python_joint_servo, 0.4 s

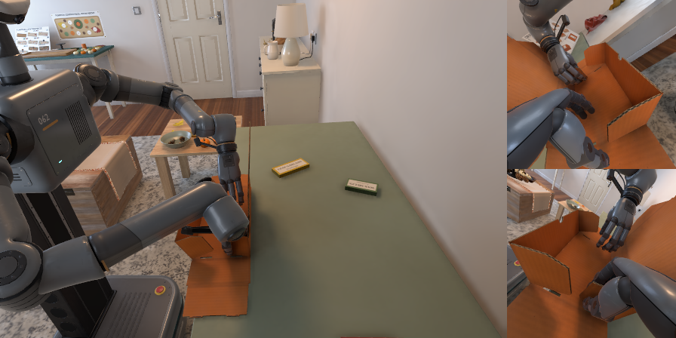R joints 40 51 -43 94 95 -71 -50, 546 -147 802, -7 0 -100, 5 100 0, 0, tips 18 40 122, 24 54 125, 6 52 123, -13 50 120. L joints 44 53 -55 112 77 -57 -19, 517 61 821, 0 3 -100, -23 97 3, 71, tips 16 -3 123, 28 -90 125, 6 -91 124, -16 -91 121. Torso joints 595. Base. Camera 675 -713 1406, -8 84 -53, 100 5 -6
right.servo_j([0.705, 0.897, -0.752, 1.649, 1.653, -1.231, -0.875])
right.gripper.move(0.000)
right.move_thumb(0.018, 0.040, 0.122)
right.move_index(0.024, 0.054, 0.125)
right.move_middle(0.006, 0.052, 0.123)
right.move_ring(-0.013, 0.050, 0.120)
left.servo_j([0.769, 0.932, -0.954, 1.951, 1.340, -0.991, -0.333])
left.gripper.move(0.071)
left.move_thumb(0.016, -0.003, 0.123)
left.move_index(0.028, -0.090, 0.125)
left.move_middle(0.006, -0.091, 0.124)
left.move_ring(-0.016, -0.091, 0.121)
torso.move(0.595)
base.move(0.000, 0.000, 0.000)

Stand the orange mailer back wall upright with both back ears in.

right.servo_j([0.718, 0.870, -0.769, 1.593, 1.659, -1.249, -0.885])
right.move_thumb(0.020, 0.060, 0.114)
right.move_index(0.023, 0.041, 0.119)
right.move_middle(0.006, 0.049, 0.121)
right.move_ring(-0.013, 0.048, 0.119)
left.servo_j([0.594, 1.187, -0.846, 2.080, 1.329, -0.884, -0.216])
left.gripper.move(0.072)
left.move_thumb(0.016, -0.002, 0.124)
left.move_index(0.027, -0.091, 0.124)
